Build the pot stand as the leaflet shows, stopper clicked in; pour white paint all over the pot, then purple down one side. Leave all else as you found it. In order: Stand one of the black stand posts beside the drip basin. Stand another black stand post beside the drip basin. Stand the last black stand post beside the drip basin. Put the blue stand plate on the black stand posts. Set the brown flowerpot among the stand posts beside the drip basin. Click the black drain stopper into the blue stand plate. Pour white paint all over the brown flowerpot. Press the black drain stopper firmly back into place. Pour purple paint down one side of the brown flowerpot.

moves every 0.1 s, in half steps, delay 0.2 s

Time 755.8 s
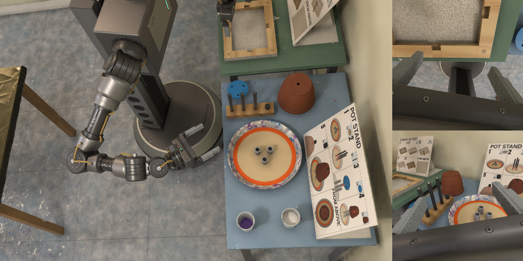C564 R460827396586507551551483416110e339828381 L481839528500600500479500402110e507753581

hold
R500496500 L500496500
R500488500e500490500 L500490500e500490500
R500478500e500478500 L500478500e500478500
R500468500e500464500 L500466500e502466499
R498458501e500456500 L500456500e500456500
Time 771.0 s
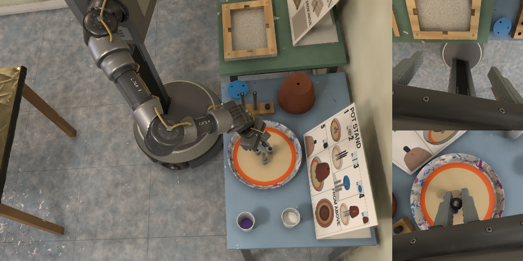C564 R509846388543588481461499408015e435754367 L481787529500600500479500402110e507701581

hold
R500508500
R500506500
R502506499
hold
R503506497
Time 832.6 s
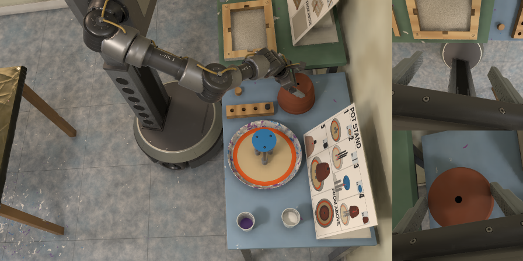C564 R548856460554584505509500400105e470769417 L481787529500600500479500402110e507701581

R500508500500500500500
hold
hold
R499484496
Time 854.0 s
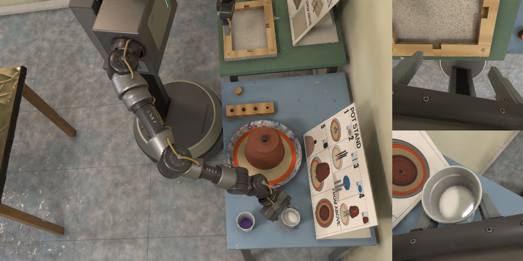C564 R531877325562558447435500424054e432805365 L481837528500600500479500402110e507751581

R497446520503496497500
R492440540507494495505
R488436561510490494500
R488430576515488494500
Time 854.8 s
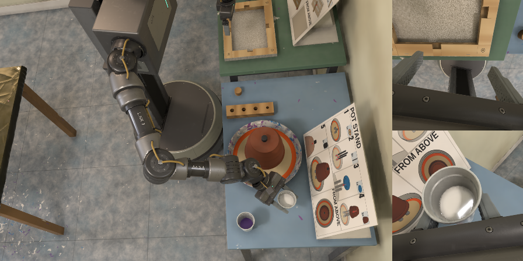C564 R527856342569559459442511419053e418793357 L481837528500600500479500402110e507751581

R486426583515486494500
R484428584515486494500
R486426588517486493500
R486426588516486491500
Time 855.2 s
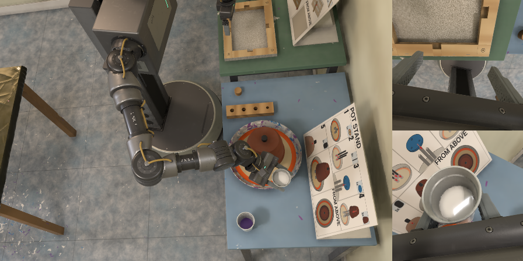C564 R524841359576559471451523416053e413787355 L481837528500600500479500402110e507751581

R485434592516486491500
R483442597518486491500
R482456604519486493500
R479470610520484492500e502488499
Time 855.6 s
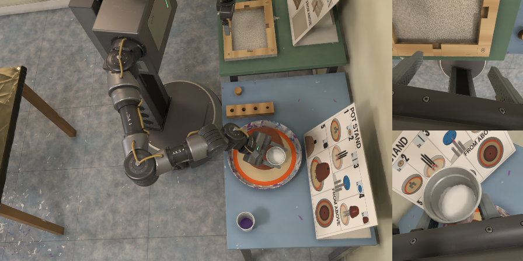C564 R521827377581557485460534415053e410783354 L481837528500600500479500402110e507751581

R480488611520484490500e504498500
R478504612518484491500e509516505
R479520603516486491500e511528506
R482528594517486493500e510528503
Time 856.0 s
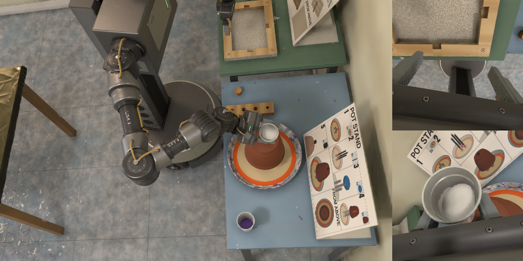C564 R517822398585552500471548417053e412783354 L481837529500600500479500402110e507751581

R486530572513490495500
R490520549507492497500
R493510526503496497500
hold
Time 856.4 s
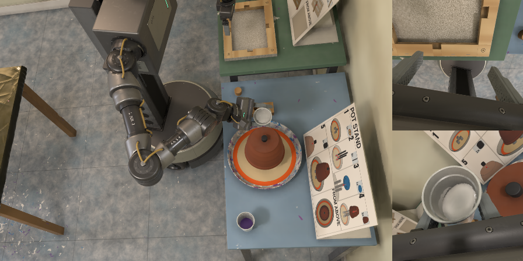C564 R514828415587548512480556420053e414788355 L481837528500600500479500402110e507751581

hold
R500500500
hold
hold
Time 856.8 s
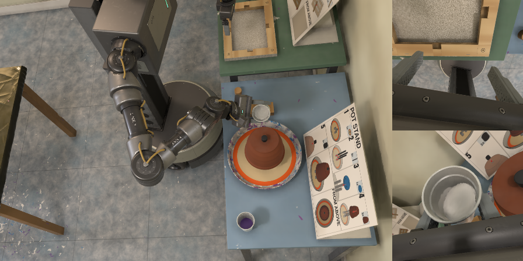C564 R513828417587547514482557420053e414789355 L481837528500600500479500402110e507751581

hold
hold
hold
hold
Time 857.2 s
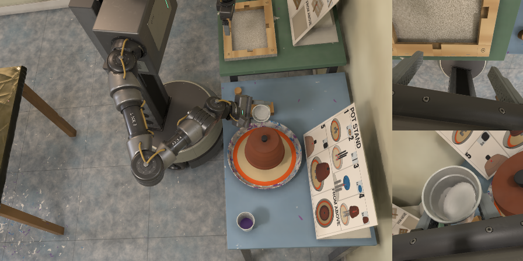C564 R513829417587547514482557420053e414789355 L481837528500600500479500402110e507751581

hold
hold
R496500501516500498500
R492498501532500494500
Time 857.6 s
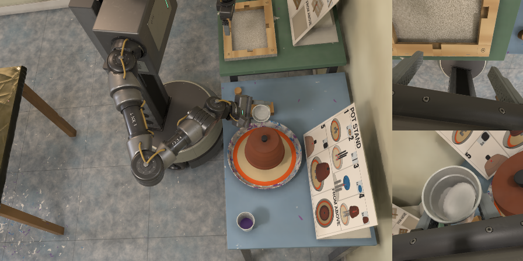C564 R513829417587547514482557420053e414789355 L481837528500600500479500402110e507751581

R490496496539500491500
R488492492540500488500
R488490486540500488500
R489490478537500490500
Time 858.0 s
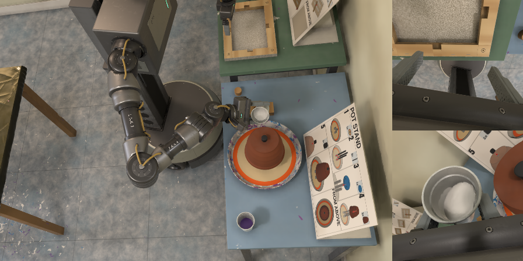C564 R512828417589540523484573434053e405793354 L481837528500600500479500402110e507751581

R492492475523500493500
R496496474512500497500
R501498471
R508498473502500499500
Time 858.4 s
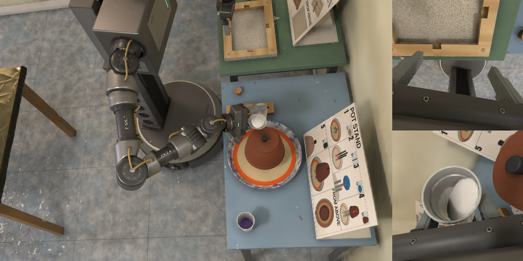C564 R510827413591529530489586451053e398793353 L481837528500600500479500402110e507751581

R514498475502500499500
R519498477
R523498482502500499500
R527498487504500499500
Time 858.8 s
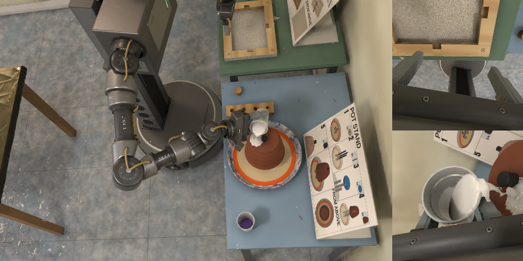C564 R512827407591528531489587452053e397792352 L481837528500600500479500402110e507751581

R530498494
R530498499504500499500
R528498506
R528498510504502500500
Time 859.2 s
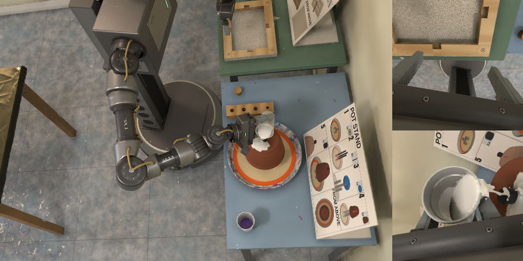C564 R517827405591527531490588454053e401794353 L481837528500600500479500402110e507751581

R526498517504502500500
R522498523504500499500
R515498526504500499500e526504507
R509498529504500499500
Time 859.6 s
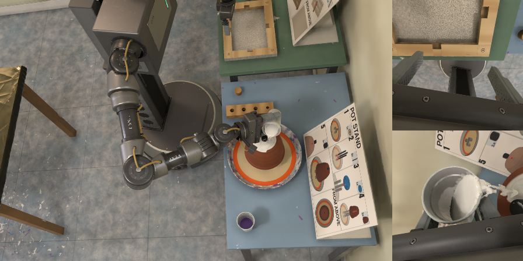C564 R523826408591526531490590457053e407796354 L481837528500600500479500402110e507751581

R504498531504500499500
R499498535504500500500
R493498531506500500500
R486498529
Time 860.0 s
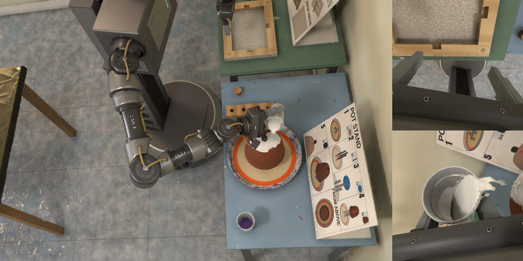C564 R525826414592524532490591459053e410797355 L481837528500600500479500402110e507751581

R481498527504500499500
R475496523504500499500
R470498516504500499500
R468498511504500499500
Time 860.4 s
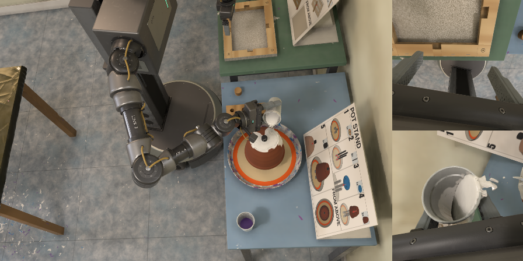C564 R522826419592523533491592462053e410799356 L481837528500600500479500402110e507751581

R467500503504500499500
R467496498504498499500
R467498492
R468498485502500499500
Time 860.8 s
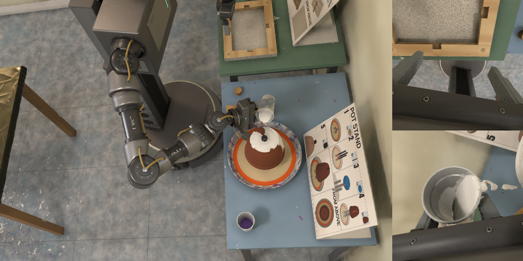C564 R516826421592521533491593464053e405798355 L481837528500600500479500402110e507751581

R472498479504500499500
R474498474
R480500467502500499500
R486500465502500499500
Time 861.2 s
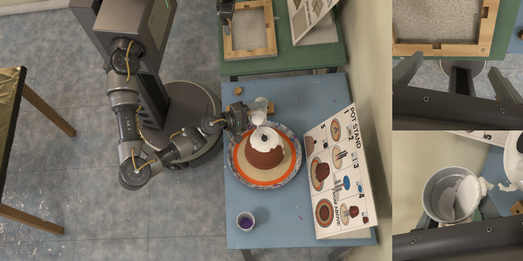C564 R509825417592520534492594466053e398796353 L481837529500600500479500402110e507751581

R493498462
R501498461502500499500
R512498461
R522500463502500499500
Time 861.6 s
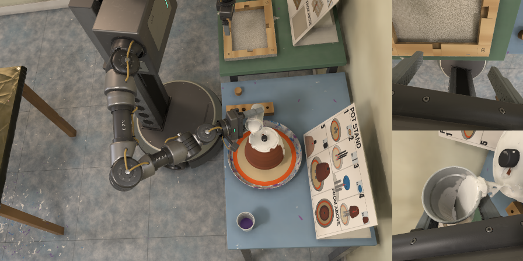C564 R507825410592519534493594467053e393793352 L481837528500600500479500402110e507751581

R530498468503502501500
R536500477504502500500
R540498486
R541498494504500499500
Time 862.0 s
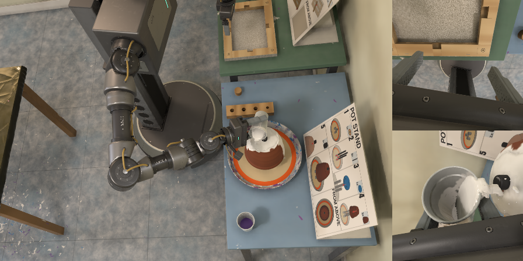C564 R512825403592519534492595469053e394793352 L481837528500600500479500402110e507751581

R542496503504500499500e536508505
R541498510504500499500
R538498519504500499500
R532500526504500500500
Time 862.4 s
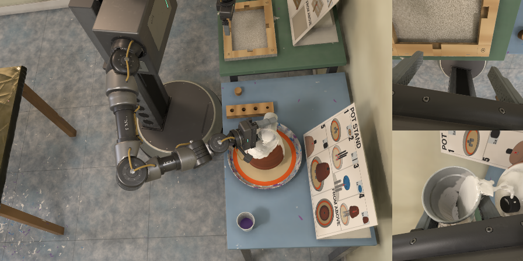C564 R520825402592517535493596471053e402796354 L481837528500600500479500402110e507751581

R526498533504500500500
R521496535506500498500
R511496539506500498500
R502498542506500498500
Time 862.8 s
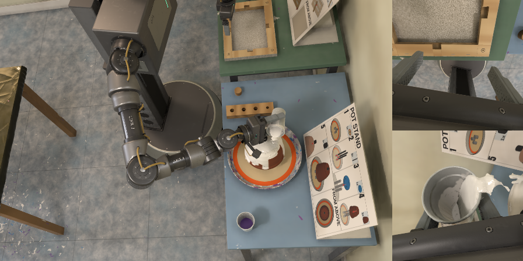C564 R527825408592516536494596474053e408799355 L481837528500600500479500402110e507751581

R494498543
R487498542506500498500
R478496537506500500500
R471498531506500500505
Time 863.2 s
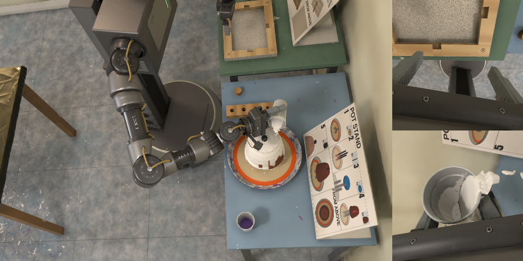C564 R527825416592513536495597477053e411802357 L481837528500600500479500402110e507751581

R465496525504500499500
R460496518504500499500
R458498508504500499500
R458498502506500498500
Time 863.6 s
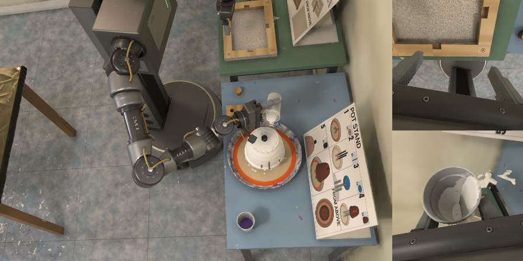C564 R521824422592511536495598481052e408803356 L481837528500600500479500402110e507751581

R458498493
R460498486504498499500
R462498476504498499500
R468498470504500499500
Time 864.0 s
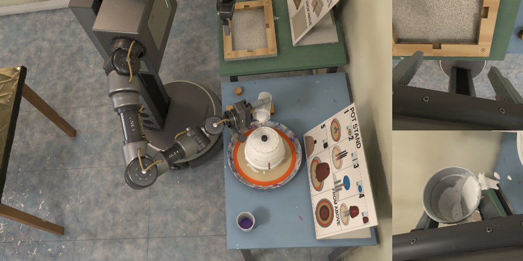C564 R512824421593510536496599484052e401802355 L481837528500600500479500402110e507751581

R477498464504500500500
R484498459
R494498457504500499500
R502498456
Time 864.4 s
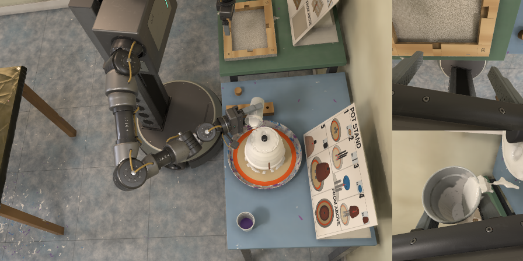C564 R507823415592508537497599487052e393797353 L481837528500600500479500402110e507751581

R511498457504500499500
R518500460
R526506468486500503500e513490499
R532510478471500507500e521484498
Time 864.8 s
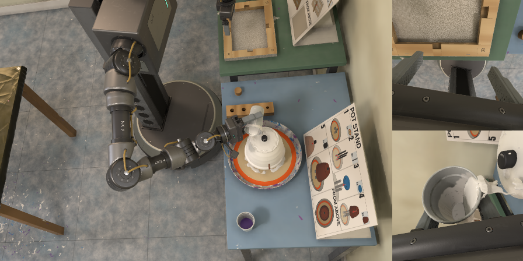C564 R507823406592506538498599489052e391796353 L481837528500600500479500402110e507751581

R532510487461502509500
R526512494461502509500
R521512498459500510500
R518510497461500509500
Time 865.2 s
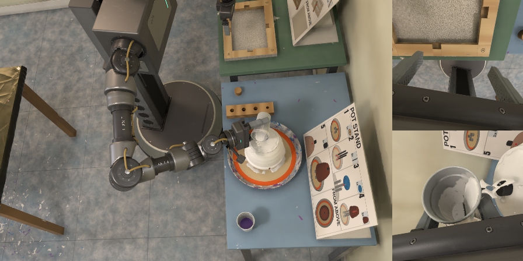C564 R513825402592518535493595470052e395793352 L481837528500600500479500402110e507751581

R514510497461500509500
R506510498463500510500
R500504500475500508500
hold
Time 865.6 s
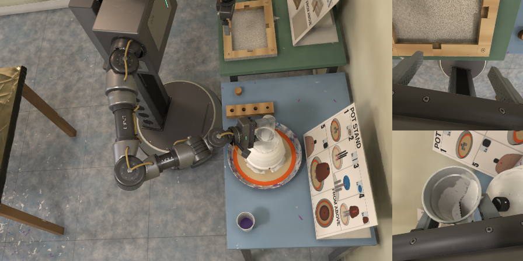C564 R517828402591532528488583445052e399792353 L481837528500600500479500402110e507751581

hold
hold
R500500500
hold
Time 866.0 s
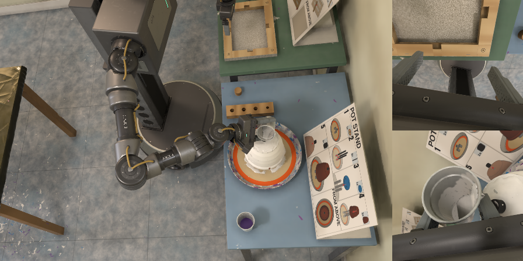C564 R517828401590536525486578439052e400791353 L481837528500600500479500402110e507751581

hold
hold
hold
hold
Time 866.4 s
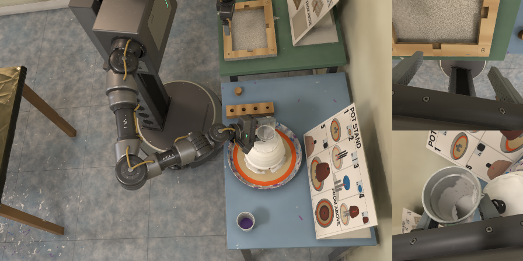C564 R517828402590536525486578439052e400791353 L481837529500600500479500402110e507751581

hold
R504494479494502502500
R510488455489506504500
R515486425480512510500
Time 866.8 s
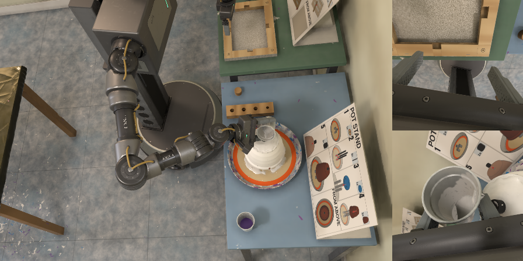C564 R517828401590536525486578439052e400791353 L481837528500600500479500402110e507751581

R518492406473516513500
R521504392470516516500
R522520388468518517500
R520540389468520517500
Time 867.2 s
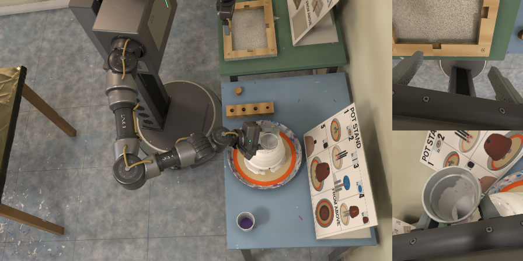C564 R520826386589545512476567430052e401787352 L481837528500600500479500402110e507751581

R518556396467520515500e533506506
R518570400467518515500e538512508
R518576405469518515500e541514510
R515580408470518516500e544522513
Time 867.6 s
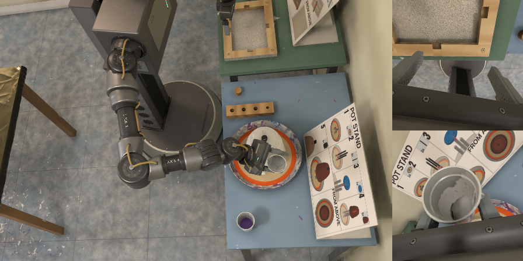C564 R524835364583555490460546421052e407788353 L481837528500600500479500402110e507751581

R515578408470518516500
R515580408469516515500
R515578410469516515500
R512576413469516515500
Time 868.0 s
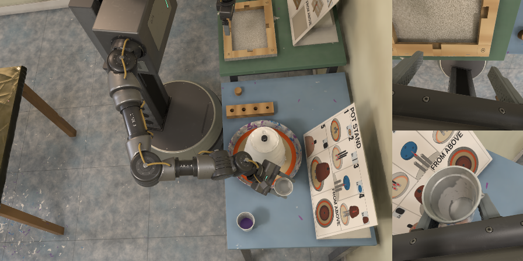C564 R528850344574560469446525419052e416793356 L481837528500600500479500402110e507751581

R512568422473516513500
R507560443480512508500
R504550468489508504500
R501546487494504502500
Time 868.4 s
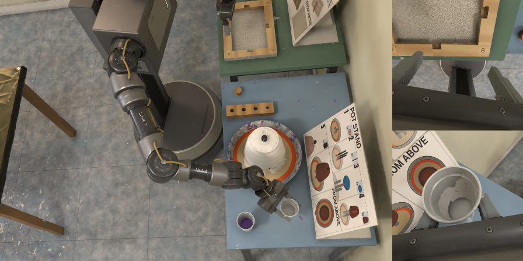C564 R531865327564558450437504423052e427800362 L481837528500600500479500402110e507751581

R501542497
R498538501
R499530503500500500533
R499518503
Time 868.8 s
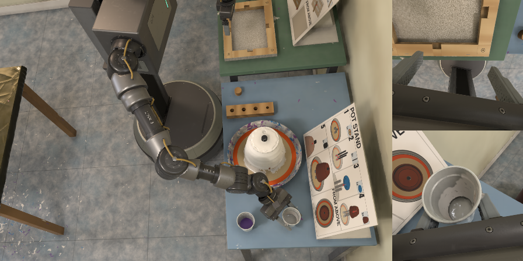C564 R531874325562558447435500424052e430805365 L481837528500600500479500402110e507751581

hold
hold
hold
hold
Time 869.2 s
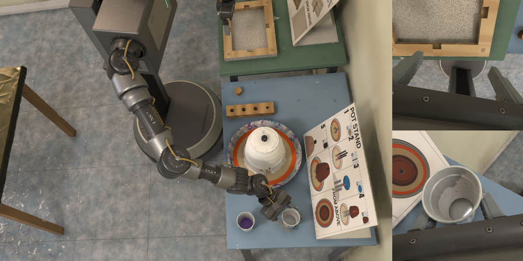C564 R531877325562558446435500424074e431807365 L481837528500600500479500402110e507751581

hold
hold
hold
hold
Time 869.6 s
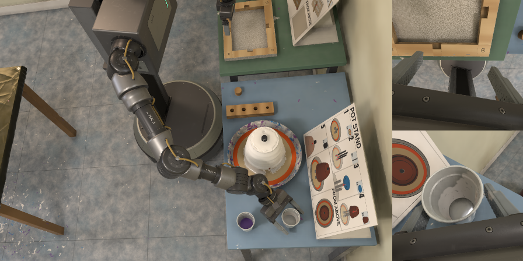C564 R531877325562558447435500424085e431807365 L481837528500600500479500402110e507751581

hold
hold
hold
hold
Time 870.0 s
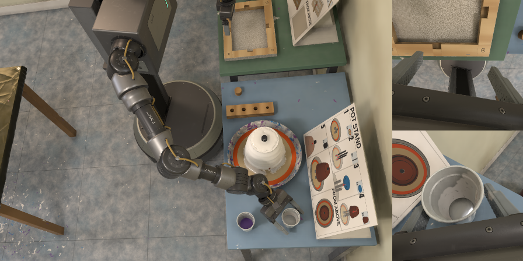C564 R531877325562558447435500424085e431807365 L481837528500600500479500402110e507751581

hold
hold
hold
hold
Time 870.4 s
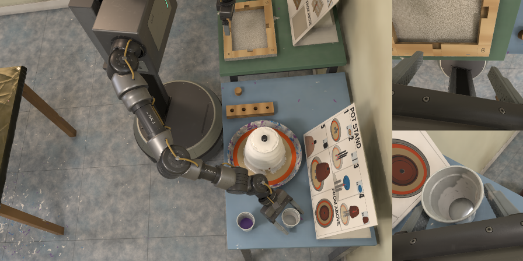C564 R531877325562558447435500424085e431807365 L481837528500600500479500402110e507751581

hold
hold
hold
hold
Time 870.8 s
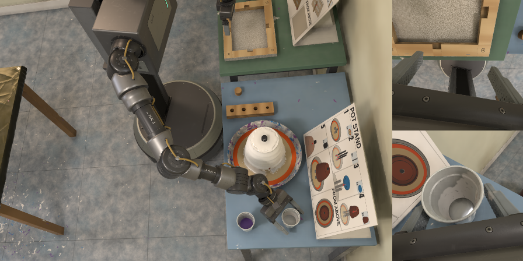C564 R531877325562558447435500424085e431807365 L481837528500600500479500402110e507751581

hold
hold
hold
hold
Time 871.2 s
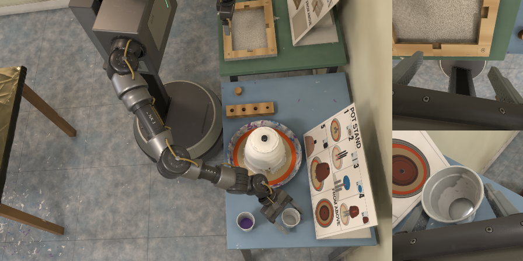C564 R531877325562558447435500424085e431807365 L481837528500600500479500402110e507751581

hold
hold
hold
hold
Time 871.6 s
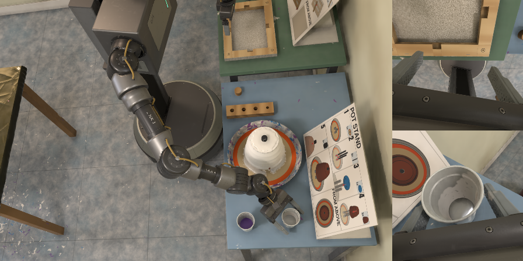C564 R531877325562558447435500424085e431807365 L481837528500600500479500402110e507751581

hold
hold
hold
hold
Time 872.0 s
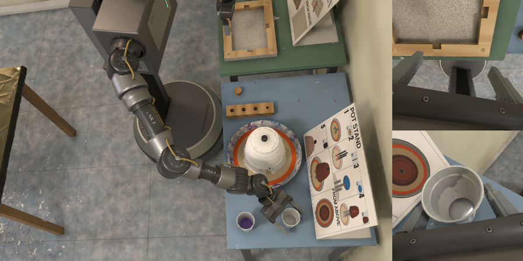C564 R531877325562558447435500424085e431807365 L481837528500600500479500402110e507751581

hold
hold
hold
hold
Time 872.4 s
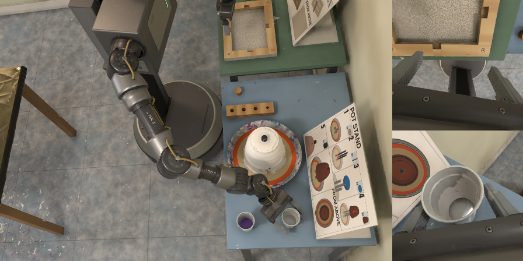C564 R531877325562558447435500424085e431807365 L481837528500600500479500402110e507751581

hold
hold
hold
hold
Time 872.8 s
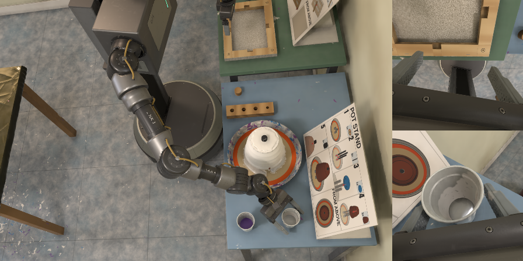C564 R531877325562558447435500424085e431807365 L481837528500600500479500402110e507751581

hold
hold
hold
hold
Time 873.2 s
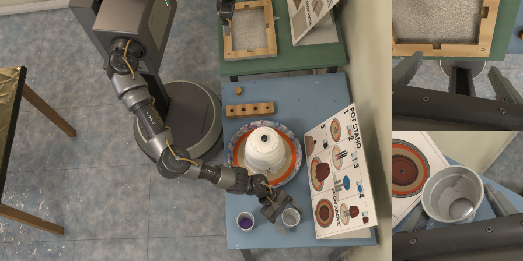C564 R531877325562558447435500424085e431807365 L481837528500600500479500402110e507751581

hold
hold
hold
hold
